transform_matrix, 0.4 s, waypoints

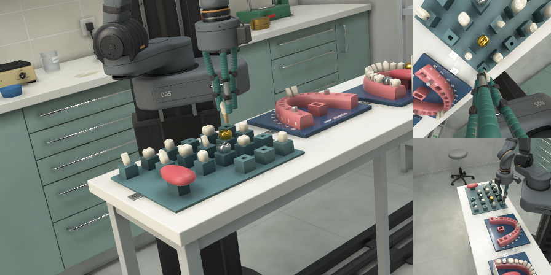R 268 109 49, 0 -1 -100, 46 -89 1, 22. Base. Camera 1458 -62 390, -94 9 -32, 14 98 -14
matrix: 0.885 0.465 -0.004 0.268 0.465 -0.885 -0.009 0.109 -0.008 0.006 -1.000 0.049; gripper: 0.022
base: 0.000 0.000 0.000

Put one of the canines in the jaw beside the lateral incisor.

matrix: 0.957 0.292 -0.005 0.249 0.292 -0.957 -0.010 0.148 -0.007 0.009 -1.000 0.094; gripper: 0.019
